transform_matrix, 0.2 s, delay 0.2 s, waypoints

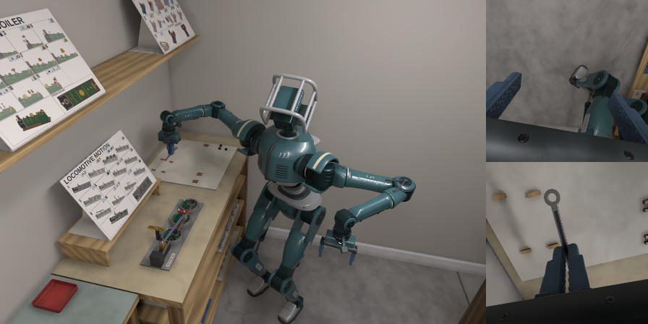R 282 -584 129, 0 -1 -100, -48 88 -1, 6. L 189 420 33, 0 0 -100, 42 -91 0, 110. Base. Camera 1163 823 1107, -60 -59 -54, -71 71 2
right matrix: -0.877 -0.480 0.002 0.282 -0.480 0.877 -0.011 -0.584 0.004 -0.011 -1.000 0.129; gripper: 0.006
left matrix: 0.907 0.422 0.000 0.189 0.422 -0.907 -0.001 0.420 0.000 0.001 -1.000 0.033; gripper: 0.110
base: 0.000 0.000 0.000

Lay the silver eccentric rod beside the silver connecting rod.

right matrix: -0.891 -0.454 0.000 0.352 -0.454 0.891 0.003 -0.486 -0.002 0.002 -1.000 0.128; gripper: 0.000
left matrix: 0.907 0.422 0.001 0.190 0.422 -0.907 -0.001 0.420 0.000 0.001 -1.000 0.034
